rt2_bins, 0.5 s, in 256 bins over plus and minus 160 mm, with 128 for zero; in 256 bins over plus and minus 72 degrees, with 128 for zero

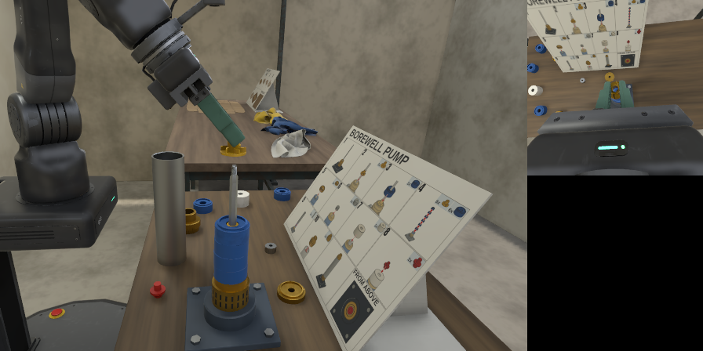R 449 -390 1028, 64 1 -77, 1 -100 0, 14. Base. Camera 406 -839 1129, 18 92 -33, 98 -17 6

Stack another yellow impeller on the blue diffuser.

0 129 125 119 128 128 128 255 128 128 128
